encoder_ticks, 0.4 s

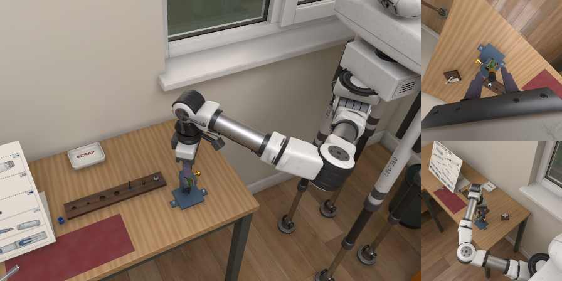R joints -43 101 80 92 78 100 165, 767 -43 150, -1 0 -100, 60 80 0, 40. Torso joints 533. Base. Camera 1040 573 931, -34 -62 -71, -90 43 5
1564,3199,2961,3099,2935,3181,3930,40,533,0,0,2048

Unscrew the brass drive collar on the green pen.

1562,3198,2960,3102,2936,3179,3930,0,533,0,0,2048
